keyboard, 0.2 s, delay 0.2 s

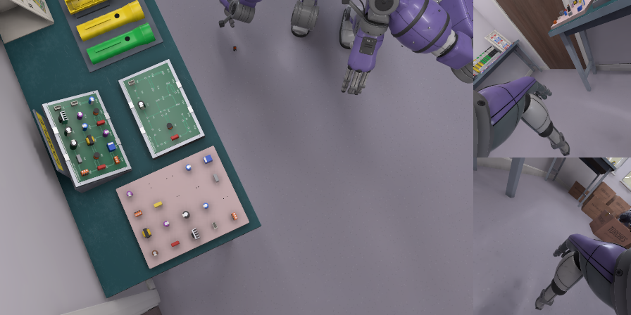R -5 1913 981, -1 100 3, -40 -3 92, 65, tips 15 -9 124, 15 99 126, 6 44 74, -10 41 66. L 319 1304 513, 0 100 0, 22 0 98, 96, tips 15 12 123, 21 -106 124, 4 -106 125, -13 -107 122. Base. Camera 2048, 2 98 21, 100 -2 0

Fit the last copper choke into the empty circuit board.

R> d4 f3 s9 q7 x26 thumb 0 8 -11 index 0 -6 -10
